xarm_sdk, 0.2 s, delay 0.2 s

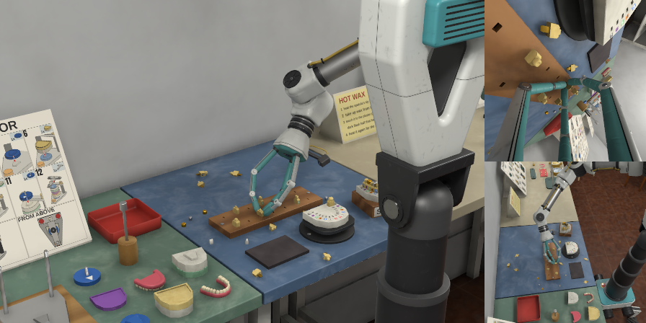R 503 -57 27, -24 69 -68, -29 62 73, 6, tips 0 -4 196, 11 5 199, -10 4 198. Base. Camera -753 878 869, 74 -52 -42, -58 -82 -1
arm.set_servo_cartesian([502.9, -57.0, 26.5, 133.3, 2.7, -158.0])
arm.set_gripper_position(27)
arm.move_thumb(0.0, -4.2, 196.3)
arm.move_index(11.0, 5.5, 198.6)
arm.move_middle(-10.5, 3.9, 197.9)
base.move(0.0, 0.0, 0.0)

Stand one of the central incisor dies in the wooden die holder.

arm.set_servo_cartesian([502.8, -57.9, 25.4, 133.4, 2.7, -158.0])
arm.set_gripper_position(159)
arm.move_thumb(0.0, -28.6, 200.5)
arm.move_index(18.0, 10.5, 199.6)
arm.move_middle(-18.5, 10.9, 199.9)
base.move(0.0, -0.1, 0.0)
